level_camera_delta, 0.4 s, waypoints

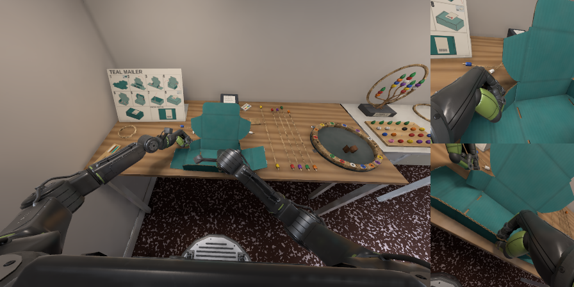R 23 574 339, -6 100 -4, 4 4 100, 0, tips 15 35 123, 22 47 124, 7 47 123, -10 43 56, -22 42 51. L -120 569 478, 72 70 2, 2 0 -100, 0, tips 21 -44 80, 17 -48 125, 6 -43 74, -10 -41 66, -23 -39 60. Base. Head 2 50. Camera 1416, 0 77 64, 100 0 0

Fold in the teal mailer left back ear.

R500508498499500499500t503531486i497487494m498487492r500500500l500500500 L525493481499471507500t500500500i499500500m500500500r500500500l500500500 B500500500
